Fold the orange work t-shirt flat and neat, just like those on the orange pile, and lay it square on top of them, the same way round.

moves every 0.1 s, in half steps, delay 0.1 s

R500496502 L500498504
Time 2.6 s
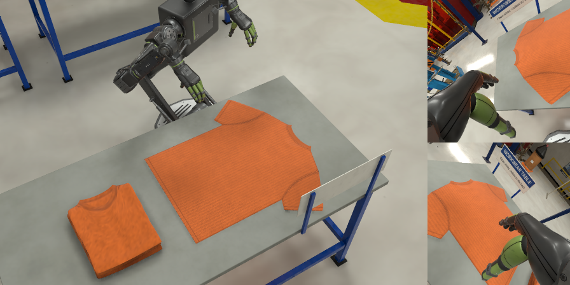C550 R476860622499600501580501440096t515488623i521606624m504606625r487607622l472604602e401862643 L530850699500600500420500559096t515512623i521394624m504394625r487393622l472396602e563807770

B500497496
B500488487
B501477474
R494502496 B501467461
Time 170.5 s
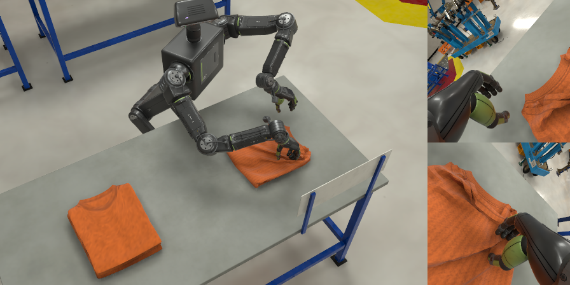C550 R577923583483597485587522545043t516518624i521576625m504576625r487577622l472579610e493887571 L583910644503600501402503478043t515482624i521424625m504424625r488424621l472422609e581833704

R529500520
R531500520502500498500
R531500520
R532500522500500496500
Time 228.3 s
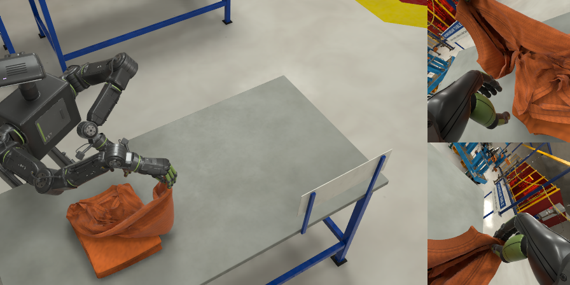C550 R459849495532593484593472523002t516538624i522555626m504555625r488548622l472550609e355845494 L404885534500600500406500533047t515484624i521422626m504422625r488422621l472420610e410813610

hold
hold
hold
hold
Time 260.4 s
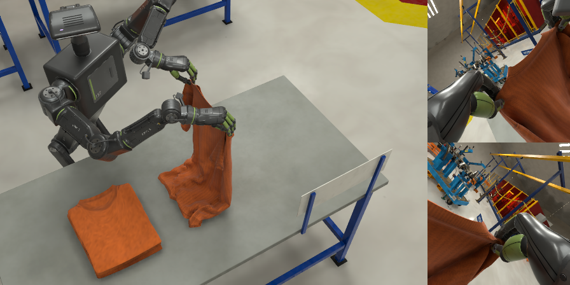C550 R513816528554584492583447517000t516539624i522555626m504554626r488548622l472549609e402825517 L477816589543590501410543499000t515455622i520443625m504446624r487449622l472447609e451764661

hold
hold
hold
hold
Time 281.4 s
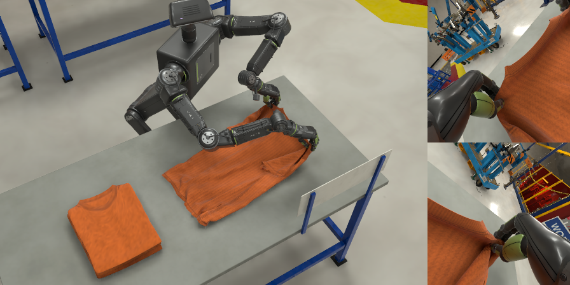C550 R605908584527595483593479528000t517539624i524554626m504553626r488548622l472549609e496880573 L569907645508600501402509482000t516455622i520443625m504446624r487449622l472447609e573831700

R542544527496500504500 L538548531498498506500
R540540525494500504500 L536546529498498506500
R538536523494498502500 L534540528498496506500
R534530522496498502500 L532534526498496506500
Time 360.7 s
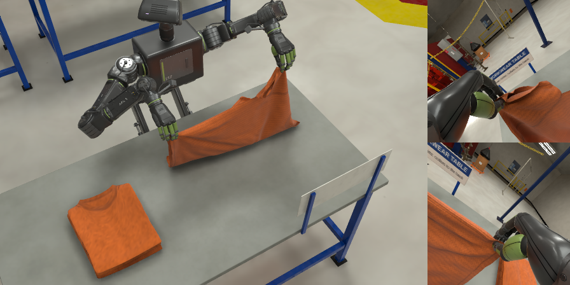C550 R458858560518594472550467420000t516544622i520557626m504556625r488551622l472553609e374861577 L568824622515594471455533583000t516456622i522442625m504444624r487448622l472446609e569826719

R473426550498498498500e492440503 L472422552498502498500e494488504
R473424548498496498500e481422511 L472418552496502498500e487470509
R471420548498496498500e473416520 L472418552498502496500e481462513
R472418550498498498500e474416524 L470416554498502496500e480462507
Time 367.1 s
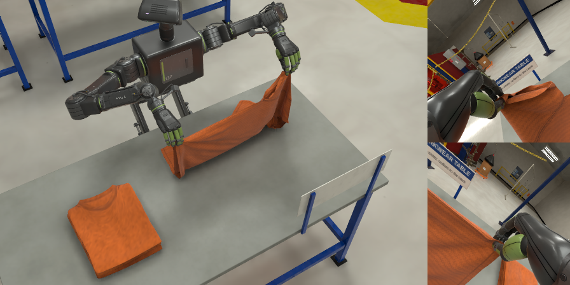C550 R465862550520594472554466423000t516544622i520557626m504556625r488551622l472553609e366840581 L575828614518591462461542582000t516456622i522442625m504445624r487448622l472446609e571830719

R536562437 L536562437
R535562435500500500500 L535566435
R535562435 L537566433498500500500
R537564435500500500500 L537566433
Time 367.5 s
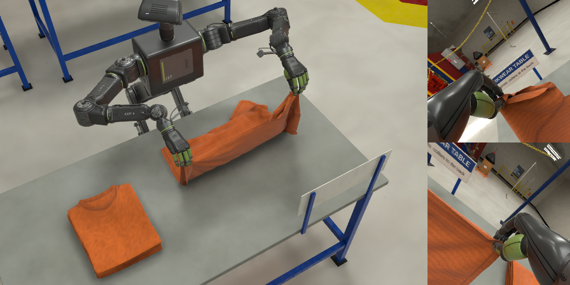C550 R473877536519594473555467423000t516544622i520557626m504556625r488551622l472553609e373845577 L583843600518591462461542582000t516456622i522442625m504445624r487448622l472446609e572832711

R539566433 L539568433
R539566431500502500500e559526484 L539568431
R539566431e559522488 L539568431
R537564433500500498500 L537568433
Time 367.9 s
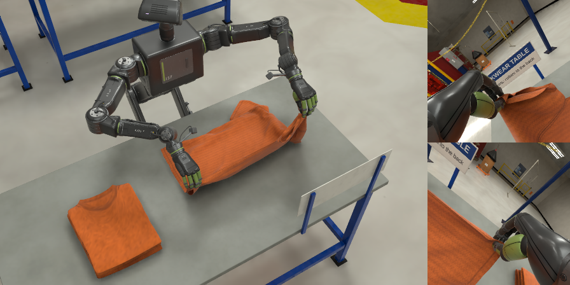C550 R482892521518595474555468423000t516544622i520557626m504556625r488551622l472553609e385852573 L592859584518591462461542582000t516456622i522442625m504445624r487448622l472446609e573836698

R534558441502500498500 L534562439
R530550446 L530554446498500500500e487516435
R525542454 L527544454e486516441
R521534462498502500500 L521536460
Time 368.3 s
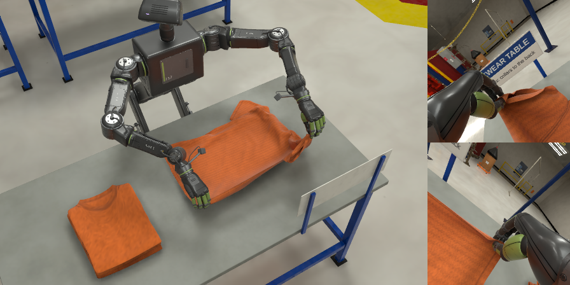C550 R490908506518595475555469423000t516544622i520557626m504556625r488551622l472553609e401859571 L601875569518591462461542582000t516456622i522442625m504445624r487448622l472446609e570841681

R518528469 L516530469
R514522477500500500500 L512522475
R507514485 L509514483
R503506492 L503506492
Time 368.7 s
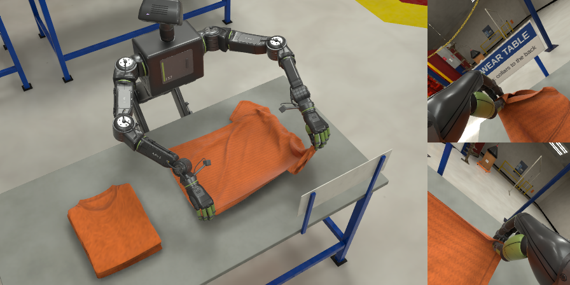C550 R494914499517595475555470422000t516544622i520557626m504556625r488551622l472553609e409862572 L605882562518591462461542582000t516456622i522442625m504445624r487448622l472446609e568845674

L500500498
hold
hold
hold
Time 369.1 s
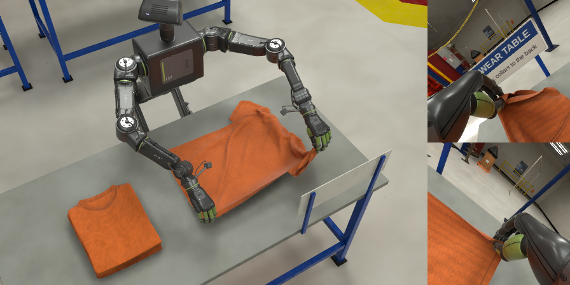C550 R495915499518595475555469423000t516544622i520557626m504556625r488551622l472553609e410863572 L606883561518591462461542582000t516456622i522442625m504445624r487448622l472446609e568846673

hold
hold
L496496504
R496496504 L494496504
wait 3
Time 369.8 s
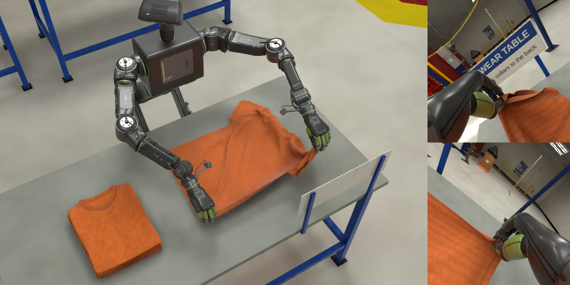C550 R495915499518595475555469423000t516544622i520557626m504556625r488551622l472553609e410862572 L606883561518591462461542582000t516456622i522442625m504445624r487448622l472446609e568845674

hold
hold
R498498502
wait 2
R496498504 L496496504 B501500500
R492498505 L492496505 B502501500
R490498505 L490498507 B504502500
R489498509 L489498509 B505503500
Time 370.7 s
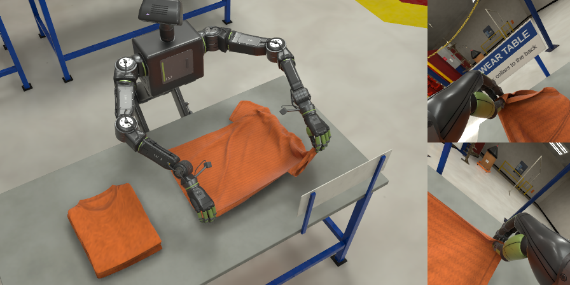C550 R494915499518595475555469422000t516544622i520557626m504556625r488551622l472553609e409863572 L605882561518591462461542582000t516456622i522442625m504445624r487448622l472446609e569845674

R487498511 L487498509 B506504500
R485498511 L483498511 B508504500
R483496511 L481498513 B509504500
R479498514 L479498514 B510505500
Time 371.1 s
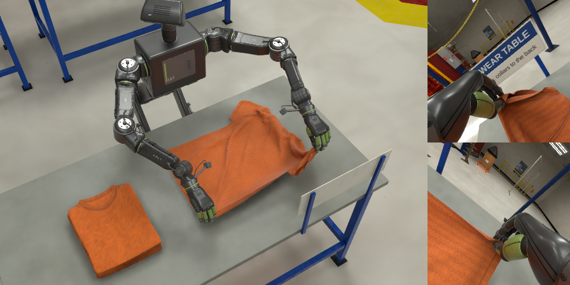C550 R495915499518595475555469423000t516544622i520557626m504556625r488551622l472553609e408862569 L606882562518590462461543582000t516456622i522442625m504445624r487448622l472446609e573844675

R477498514 L477498514 B510506500
R477496518 L477498516 B511506500
R475496518e474494500 L475498518 B513506500
R471498516e474494500 L473496518 B513507500
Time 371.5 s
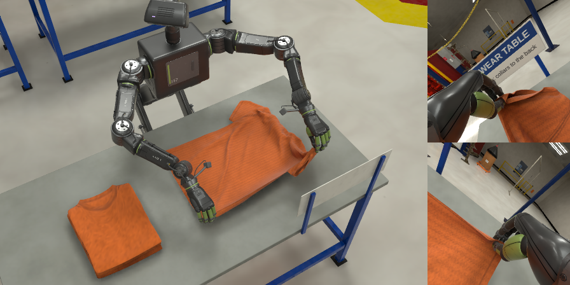C550 R494915499518595475555469423000t516544622i520557626m504556625r488551622l472553609e406863567 L605883562518591462461542582000t516456622i522442625m504445624r487448622l472446609e578844676

R473500516e472500502 L473498516 B513507500
R471498520e466500504 L471498518 B514507500
R469496520e466496504 L469496520 B515507501
R471498518 L469498518 B514507501
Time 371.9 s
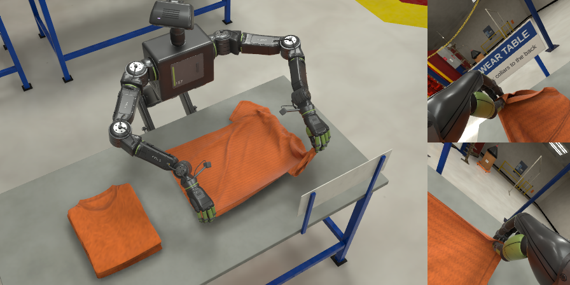C550 R494915499518595475555469423000t516544622i520557626m504556625r488551622l472553609e404861563 L605882561518590462461543582000t516456622i522442625m504445624r487448622l472446609e587844677

R471498518 L471498518 B514508500
R471498518 L471498520 B514508500
R473498520 L471498520 B514507500
R473498518 L475498518 B514507500
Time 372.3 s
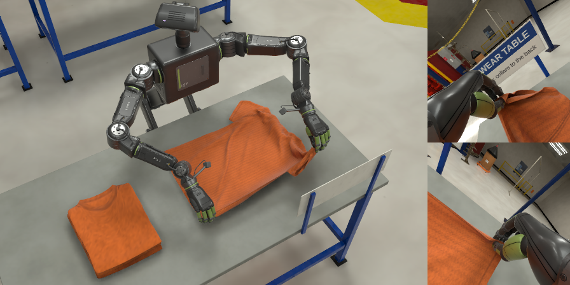C550 R494915499518595475555469423000t516544622i520557626m504556625r488551622l472553609e403861561 L605882562518590461461543582000t516456622i522442625m504445624r487448622l472446609e592844677

R471498516 L473498516 B514507500
R475498516 L475498516 B513506500
R477498516 L477498516 B511506500
R477498514 L477496514 B510506500
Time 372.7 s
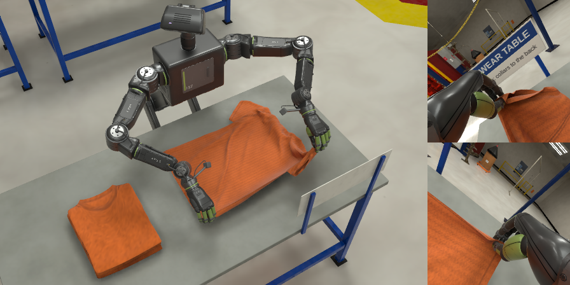C550 R494915499518595475555469423000t516544622i520557626m504556625r488551622l472553609e402862559 L605883561518591462461542582000t516456622i522442625m504445624r487448622l472446609e600845676

R479496516 L479496516 B510505500
R483498513 L483498513 B509504500
R485500509 L485500509 B508504500
R487498509 L485498509 B507504500
